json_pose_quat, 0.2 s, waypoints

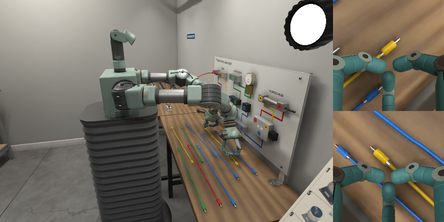R 567 -292 32, 1 -47 -88, -2 88 -47, 10, tips 0 -14 131, 11 6 130, -11 7 130. L 566 73 38, 0 47 -88, 0 88 47, 11, tips 0 15 130, 11 -6 130, -11 -6 130. Base. Camera 87 -1056 610, 16 92 -35, 98 -18 -4
{"right": {"position": [0.567, -0.292, 0.032], "rotation": [0.002, -0.010, 0.970, -0.242], "gripper": 0.010, "thumb": [0.000, -0.014, 0.131], "index": [0.011, 0.006, 0.130], "middle": [-0.011, 0.007, 0.130]}, "left": {"position": [0.566, 0.073, 0.038], "rotation": [0.000, -0.001, -0.970, -0.243], "gripper": 0.011, "thumb": [0.000, 0.015, 0.130], "index": [0.011, -0.006, 0.130], "middle": [-0.011, -0.006, 0.130]}, "base": [0.000, 0.000, 0.000]}

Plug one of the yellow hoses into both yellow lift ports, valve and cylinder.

{"right": {"position": [0.567, -0.299, 0.005], "rotation": [0.004, -0.018, 0.970, -0.242], "gripper": 0.015, "thumb": [0.000, -0.016, 0.132], "index": [0.014, 0.008, 0.133], "middle": [-0.014, 0.008, 0.132]}, "left": {"position": [0.560, 0.071, 0.006], "rotation": [0.003, 0.010, -0.970, -0.244], "gripper": 0.016, "thumb": [0.000, 0.016, 0.133], "index": [0.014, -0.008, 0.133], "middle": [-0.014, -0.008, 0.133]}}
